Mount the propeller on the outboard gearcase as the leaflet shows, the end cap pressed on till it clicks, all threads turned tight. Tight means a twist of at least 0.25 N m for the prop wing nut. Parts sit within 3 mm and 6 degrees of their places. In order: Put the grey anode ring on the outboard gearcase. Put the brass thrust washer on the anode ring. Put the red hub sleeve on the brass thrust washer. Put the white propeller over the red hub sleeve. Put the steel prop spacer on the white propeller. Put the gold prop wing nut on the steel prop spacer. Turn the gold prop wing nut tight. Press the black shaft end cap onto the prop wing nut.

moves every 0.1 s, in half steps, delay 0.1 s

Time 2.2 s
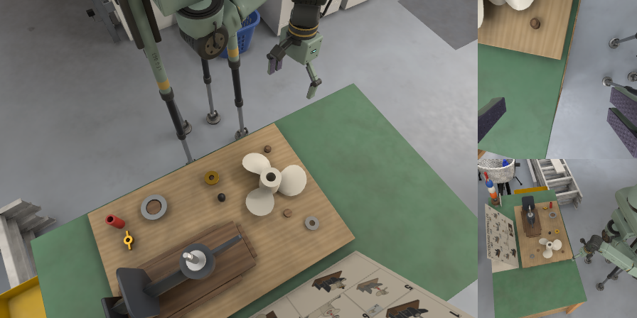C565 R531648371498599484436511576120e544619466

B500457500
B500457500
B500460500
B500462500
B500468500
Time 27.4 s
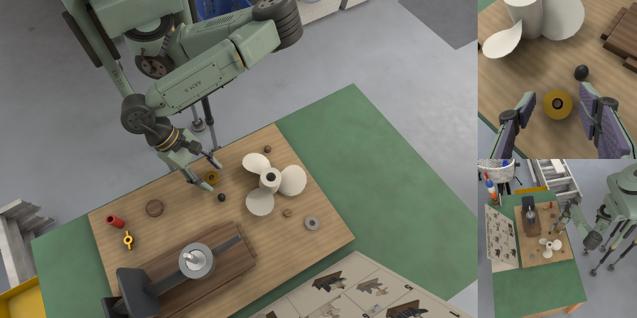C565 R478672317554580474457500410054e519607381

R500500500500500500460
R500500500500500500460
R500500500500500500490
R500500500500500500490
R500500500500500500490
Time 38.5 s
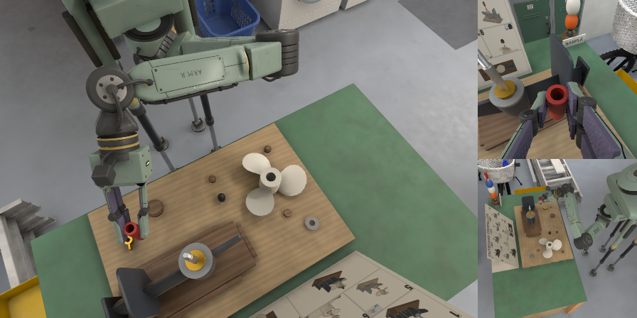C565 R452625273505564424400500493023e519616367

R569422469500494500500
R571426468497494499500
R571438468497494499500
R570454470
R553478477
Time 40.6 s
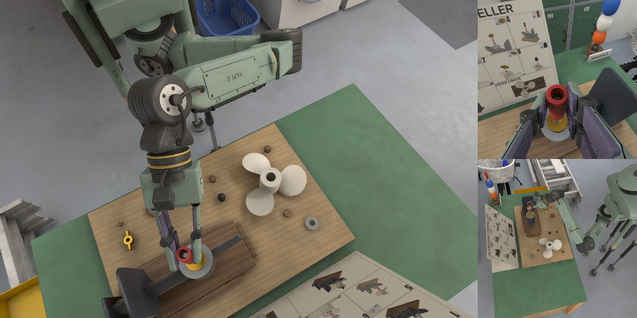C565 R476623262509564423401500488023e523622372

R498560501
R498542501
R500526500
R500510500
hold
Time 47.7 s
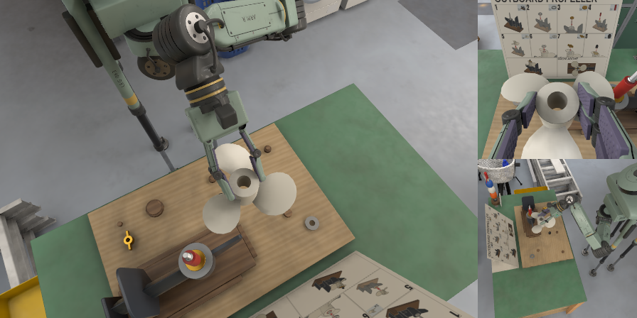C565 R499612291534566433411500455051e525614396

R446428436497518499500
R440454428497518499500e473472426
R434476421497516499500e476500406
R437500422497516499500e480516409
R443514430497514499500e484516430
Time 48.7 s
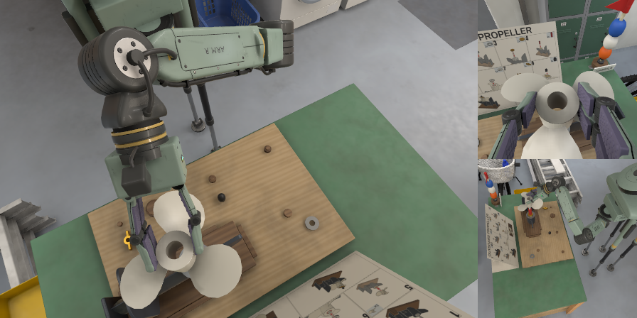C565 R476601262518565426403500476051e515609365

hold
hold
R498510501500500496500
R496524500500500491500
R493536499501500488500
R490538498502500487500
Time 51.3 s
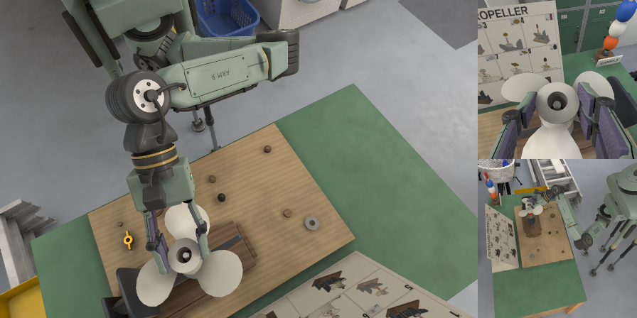C565 R476619262519564426403501476051e520618368

R501548502
R501534502
R500520500
R500508500
hold
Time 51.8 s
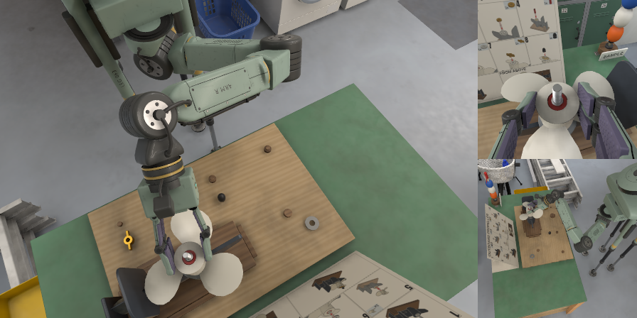C565 R476627262519564426403500476051e522622369

hold
R498500501501500502520
hold
R500500500
hold
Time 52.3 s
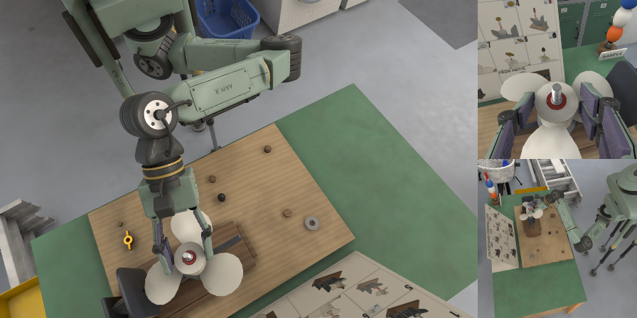C565 R476627262518564426403500476062e522622369

hold
hold
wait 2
R497486511
R496470522
R501452536
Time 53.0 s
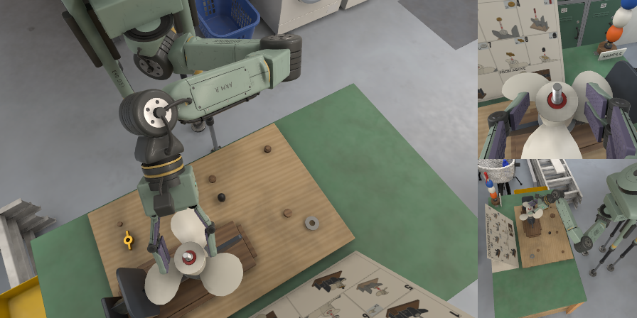C565 R476625264518564426403500476072e522620370

R512446545503498501500
R545464544513494507500e506492529
R578492534521490514480e511510526
R601522524524488517500
R600538520523486515500
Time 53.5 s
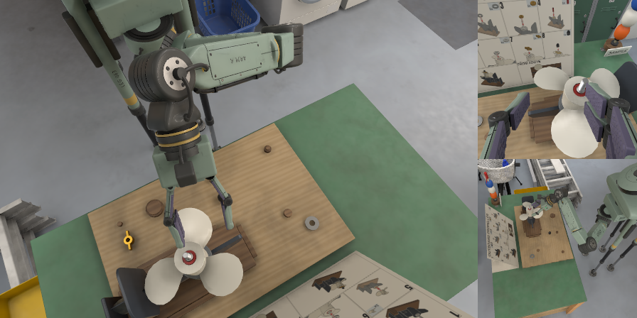C565 R489619274517574435405495470066e524620377

R592550517523484515500
R588556517526484516500
R585566517528482515500
R583568516527482513500
R583572518527482513500
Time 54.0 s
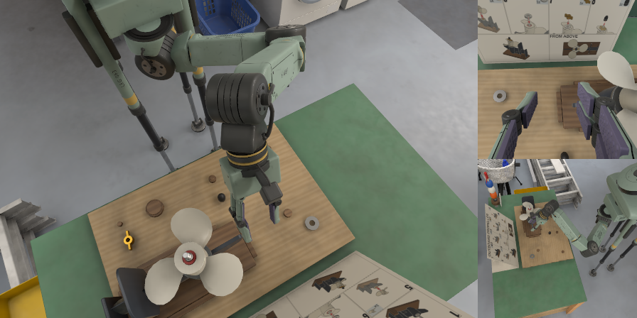C565 R510632278514587453410491457052e526624380

R582572518526482511500
R583574518525482509500e502508499
R583572516525482509500e498494496
R583572518527482509500
R579570518524482508500
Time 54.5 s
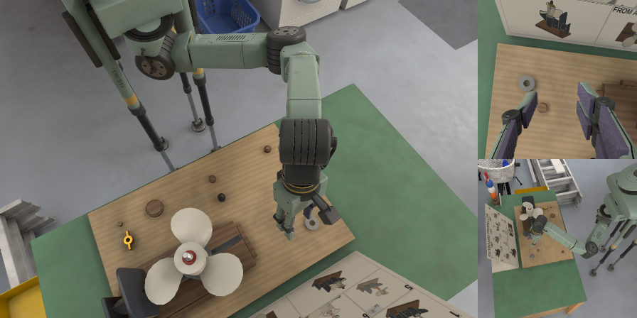C565 R533652283509597479420495440052e526627380

R568574514523484506500
R555568510518486504500
R532554506510492502500
R515538503
R504520500
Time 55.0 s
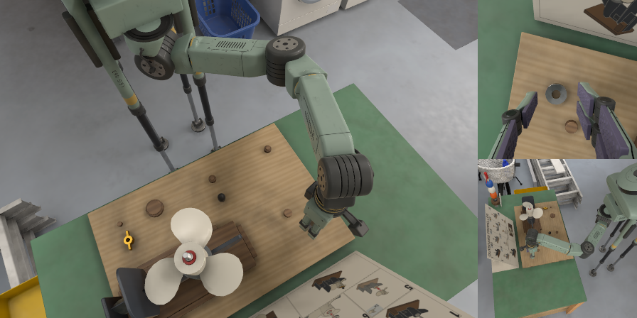C565 R545667285506600492426499433052e526631375

hold
hold
hold
R498518501
R498536501502500499500
R500536500
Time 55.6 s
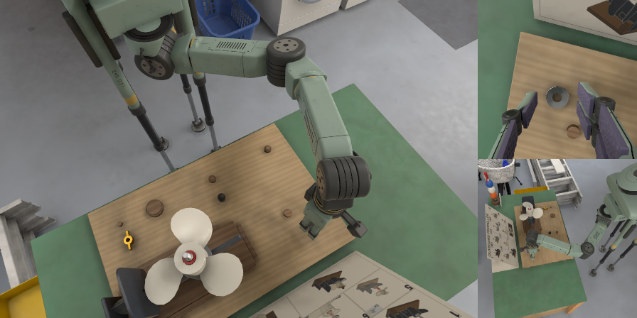C565 R545671285507599492426500433052e527634376

R500522500
R500510500
hold
R500500500
R500498500500500500460
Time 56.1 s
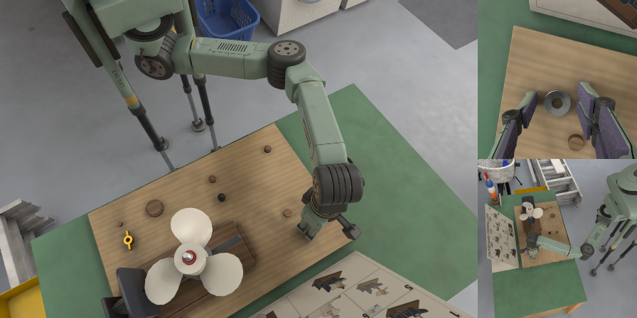C565 R545675285507599493426501433052e527635377

R500500500500500500460
R500500500500500500460
R500500500500500500460
R501500502500500500463
hold
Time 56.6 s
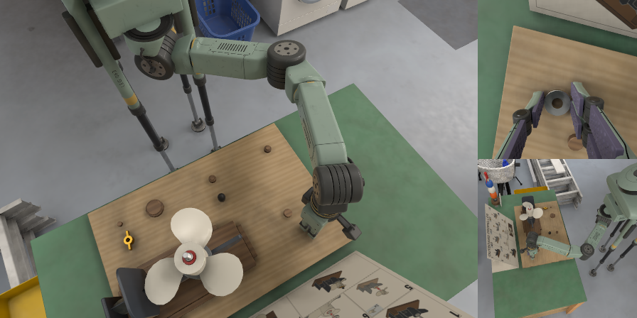C565 R545675285507599493426500433034e527635377

R500500500
hold
hold
hold
R500486500
R497466499
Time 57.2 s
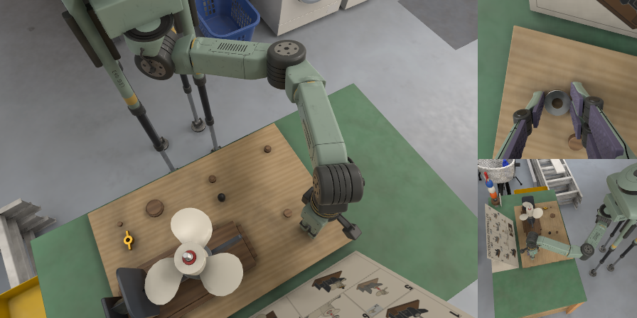C565 R545675285507599493426500433034e527635377

R481440494
R461424486500504500500e484442486
R441416477500508500500e478436480
R430414473500510500500e475440470
R424414472500510500500e473450465
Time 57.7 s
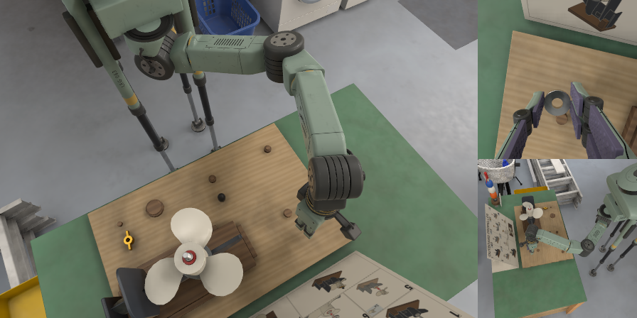C565 R538660283507599492424500435034e524625374

R422414471500510500500e469452458
R422414471500510500500
R421414469500510500500
R422414471500510500500
R420414472500510500500
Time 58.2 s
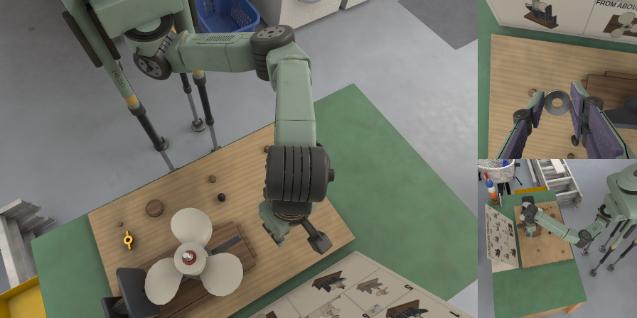C565 R516636274507599492418501442034e514610361

R420418472500510500500
R416420469502510499500
R413428466502510499500
R410438466500510500500
R406456466500510500500
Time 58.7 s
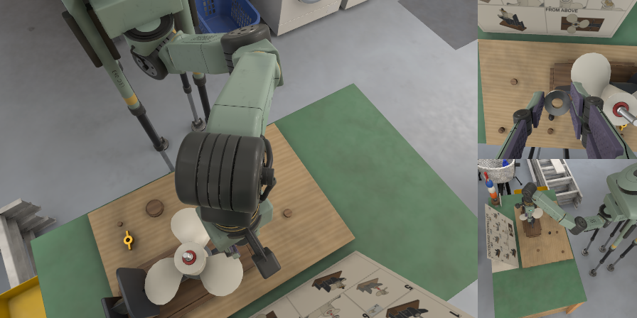C565 R498618267506600492414501449034e502601351

R411478467500508500500
R429494472500506500500
R454500481498504501500
R478500491
hold
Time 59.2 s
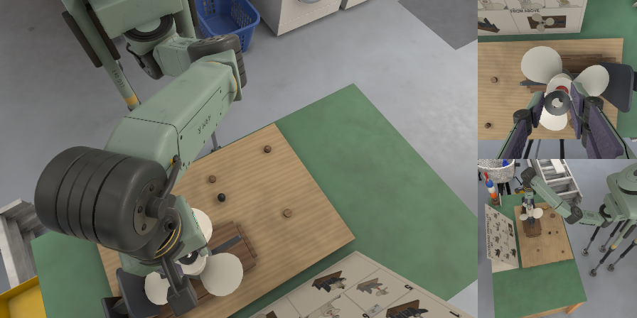C565 R477612260506599492411501455034e489597341

hold
hold
R500504500
R500508500
R500514500
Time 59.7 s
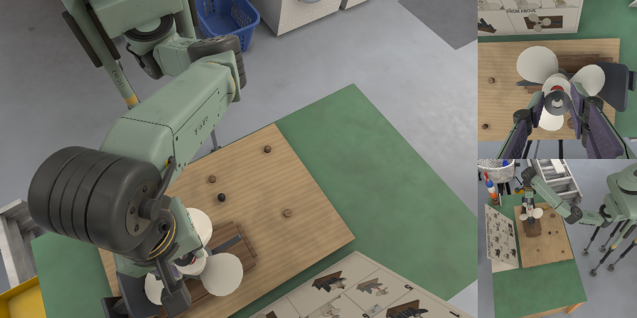C565 R477612260505599491411501455034e489597341

R500518500
R501526502
R501534502
R500534500
R500528500
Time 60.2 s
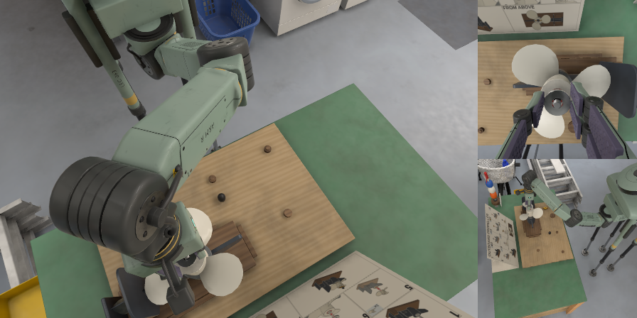C565 R477619260505599491411501455034e493600342

R500520500
R500516500
hold
hold
hold
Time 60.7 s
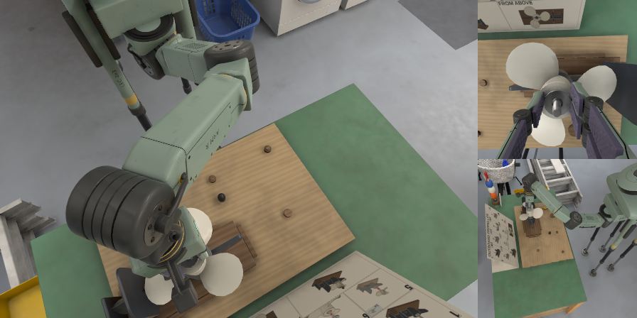C565 R477623260505599491411501455034e495602343

R500500500500500500518
hold
hold
hold
hold
hold
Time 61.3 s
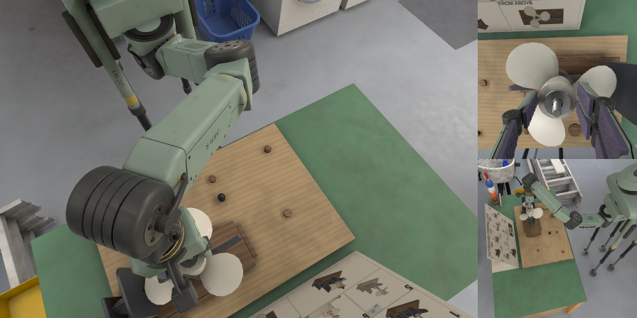C565 R477623260505599491411501455052e495602343

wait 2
R497484504
R492466511500504500500
R482454525502514499500
R472454537503530496490
R461472547504554495500
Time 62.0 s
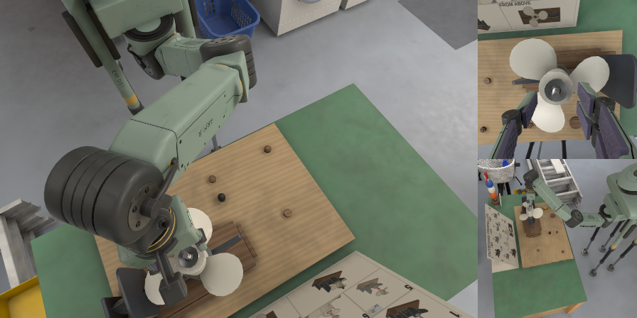C565 R474615264505600492407502464051e494598344

R452496552506576495500
R447518550506588495500
R444530545507592496500e522518509
R444540536507592496500
R449546524507590496500
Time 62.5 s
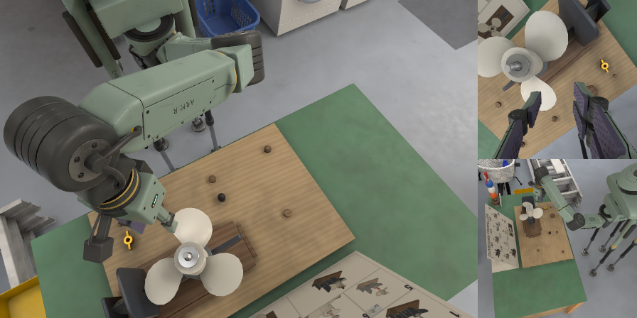C565 R462617275505600492405507529042e498600348

R455548512507590496500
R460548505508590498500e503528480
R459552503508592498500e502520486
R460554501505588497500
R456562498505590497500e498524483
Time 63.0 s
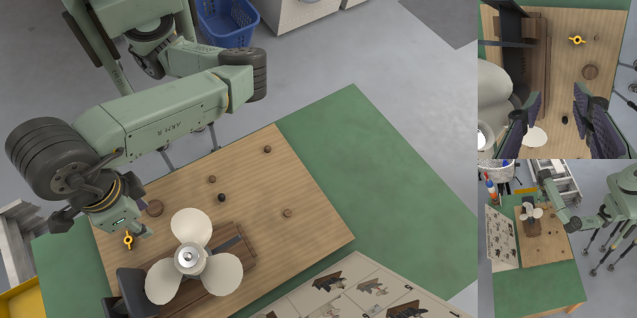C565 R450631278503600495462505592042e500609343

R457562495504588500500e498524483
R457562495504590500500e495530478
R457562495504590500500e494522480
R458566493504590500500e492522480
R457564495503590501500
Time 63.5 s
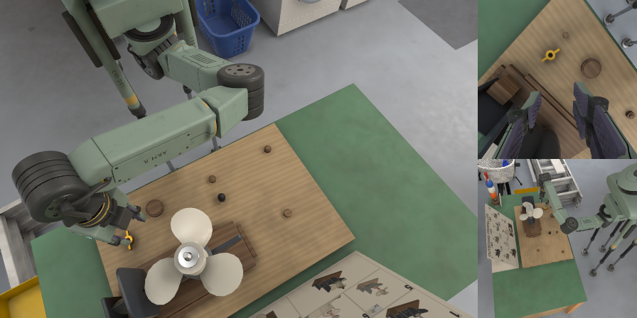C565 R440646276502600498532502595042e499614339

R457564495503590501500e489526479
R460564496503588501500e488520481
R467560497503574501500
R474558498501558502500
R485548497501534502500
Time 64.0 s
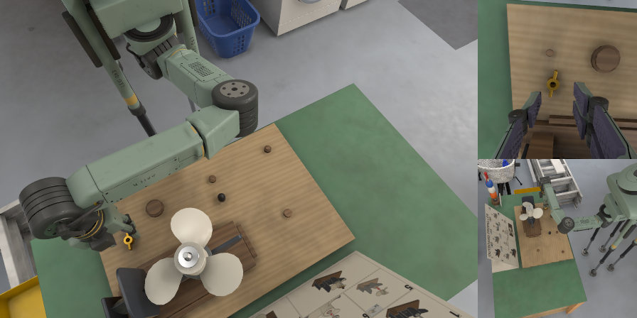C565 R430662275500600500587500549042e497620333

R492536497
R496520500
hold
hold
hold
R503518501500508500500
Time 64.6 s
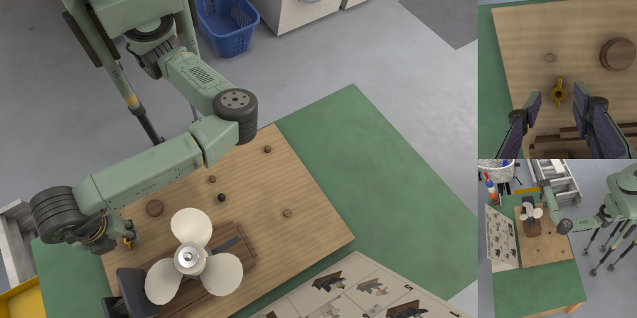C565 R428669275500600500592500540042e496625332

R504536500499514498500
R504538498499512498500
R500522500
R498510501
hold
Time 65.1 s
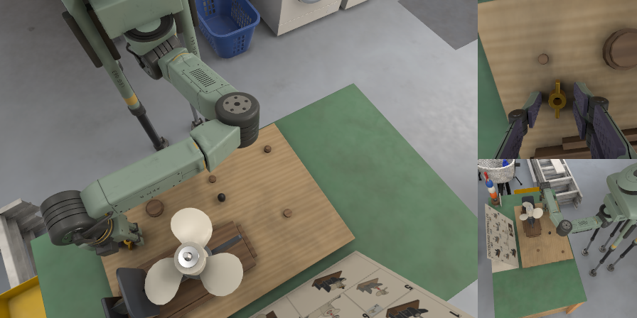C565 R428675275500600500594500533042e497628331

hold
R500500500501500502460
R500498500501500502460
R502500499500500500460
hold
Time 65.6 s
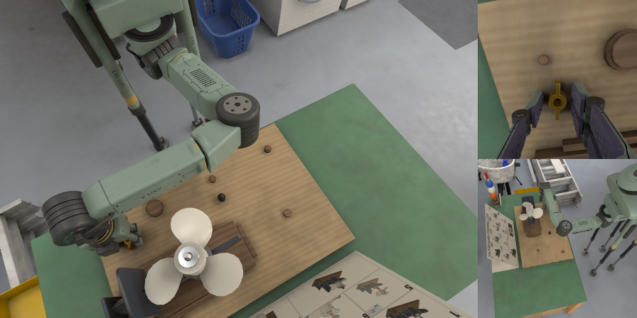C565 R428675275500600500594500533028e498629331

R500500500
hold
hold
hold
hold
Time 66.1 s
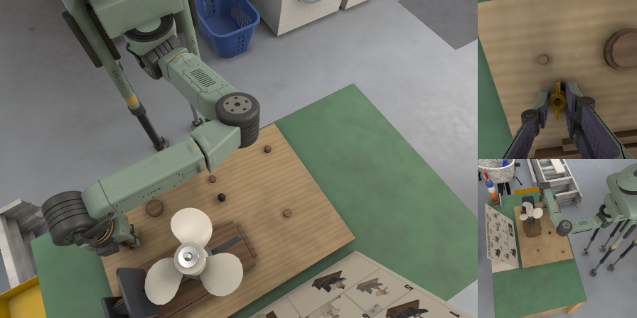C565 R428675275500600500594500533020e497629331

hold
R500486500
R503468501500496500500
R512444501498482501500
R523428501498464501500
R537420501500444500500
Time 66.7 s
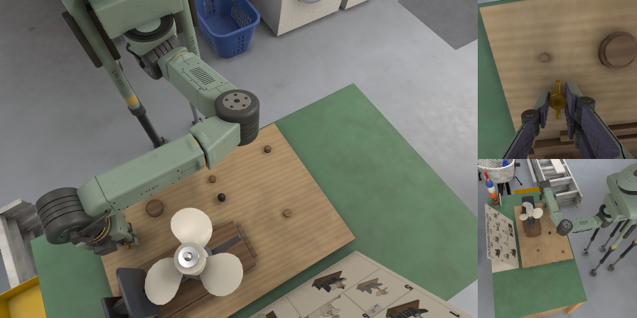C565 R429669275500600500592500538020e497626332

R547420503500430500500
R551418503498420501500
R551418503498420501500
R551418503498420501500
R553418502498418501500
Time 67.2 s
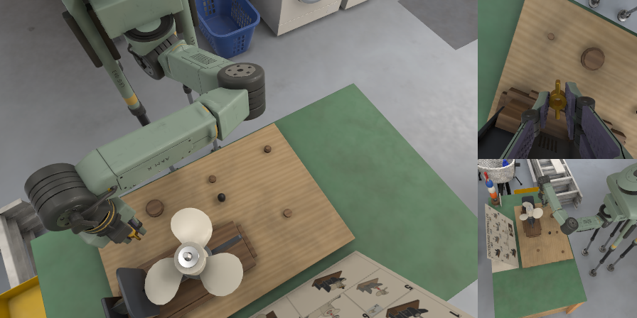C565 R442647276500600498549502587020e500610342

R554418504499418503500
R553420502499418503500
R550426501501420502500
R546430498500420500500e490466519
R546438494498420501500e491480509
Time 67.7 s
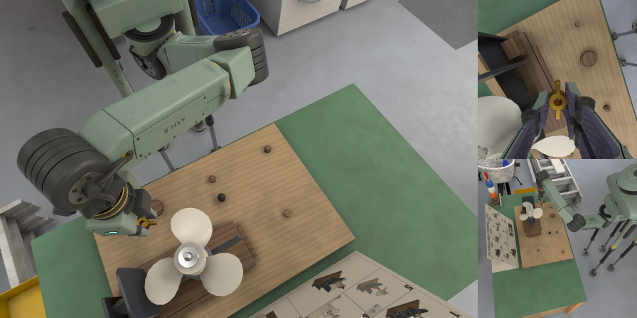C565 R455626276499600497478502598020e499598350

R545448488499420503500
R556452473499420503500
R564454458499420503500e472488481
R563472447499426503500e469502466
R556490439499430503500e466506461
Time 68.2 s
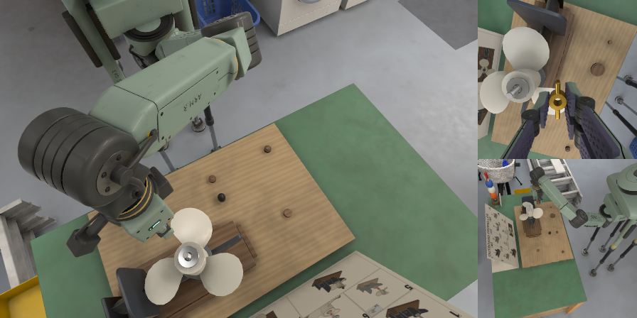C565 R469613270499600496420501560020e493595347

R541500449498446501500e471504470
R524500467497466499500
R512502485
R503502494499496498500
hold
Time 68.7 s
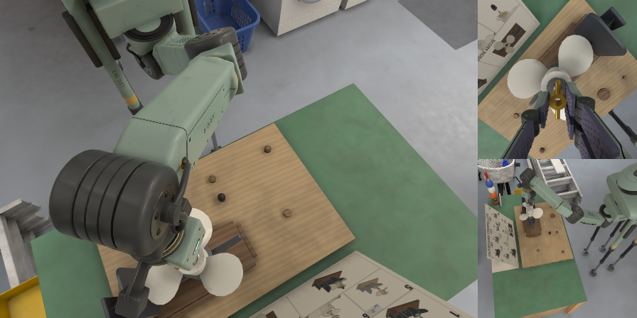C565 R477613261499600495405500530020e489595342

R500500500
R500500500
R500502500
R499506498
R500508500
R500508500502500499500
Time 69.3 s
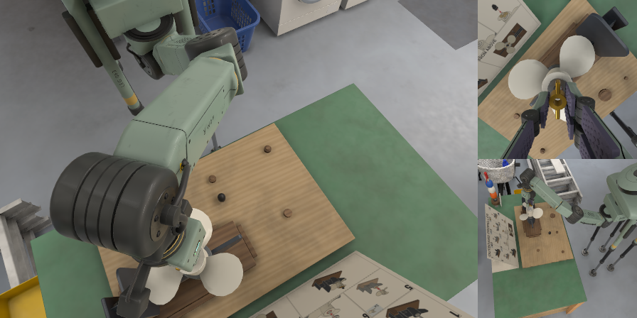C565 R477613261499600495404501530020e489596342

R500506500
R499508498504500500500
R500512500504500500500
R499518498504500500500
R499518498504500498500
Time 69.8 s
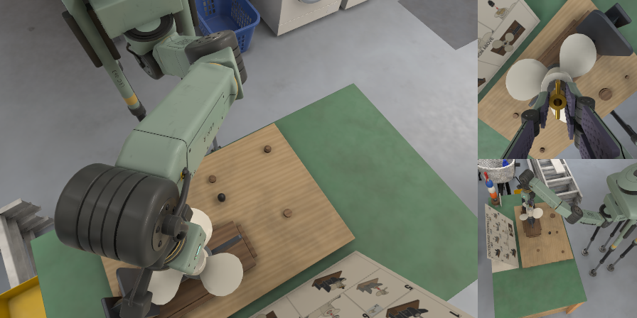C565 R477616261500600498404500530020e489597341

R499518498
R500516500502500499500
R500514500501508502500
R500508500500546500500
R499502498500588500500
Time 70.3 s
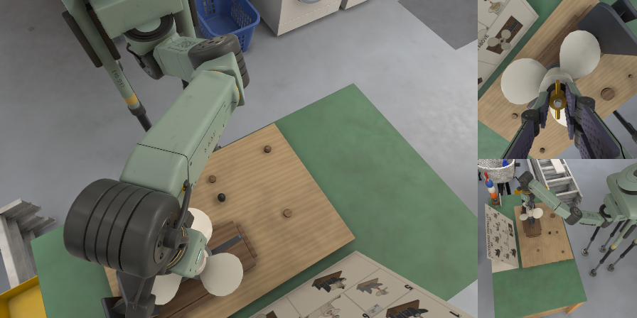C565 R477620261500600500405500531020e490598341

R499502498500614500500
R499502498500620500500e504506498
R500502500500620500500
R500502500500620500500e501500502
R500502500500620500500
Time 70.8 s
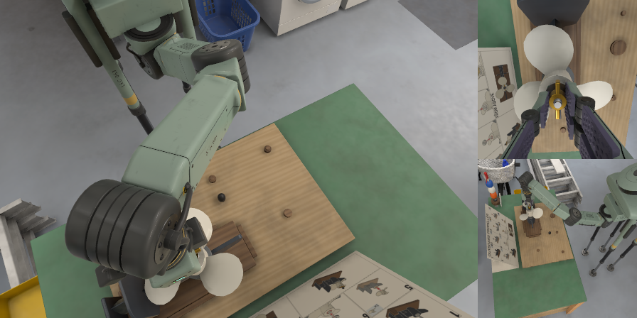C565 R477620261500600500476500597020e491600340

R500502500500620500500e499498503
R500502500500620500500
R500500500500612500500e501498502
R500500500500572500500
hold
